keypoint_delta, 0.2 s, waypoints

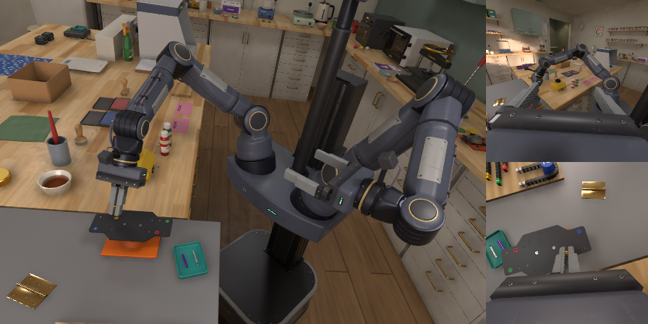R -245 611 567, -9 86 -50, -99 0 17, 5. L 186 361 513, -74 7 67, 67 3 74, 110. Camera 702, 8 59 81, 99 -14 0

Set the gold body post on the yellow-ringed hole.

R503502500490499501500499501 L500500500
